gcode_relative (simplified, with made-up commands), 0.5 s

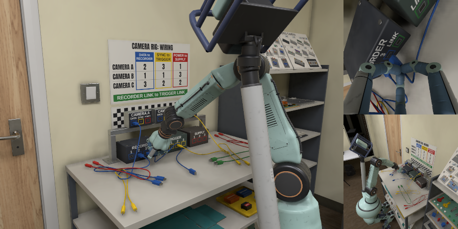R 535 151 887, 63 1 -78, -77 -9 -63, 1, tips 0 -7 130, 8 4 133, -9 4 132. Base. Camera -403 773 1296, 77 -61 -20, -62 -79 0

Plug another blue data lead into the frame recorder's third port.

G91 G1 X4.5 Y2.6 Z-4.9 A-0.1 B0.0 C0.2 S0.0
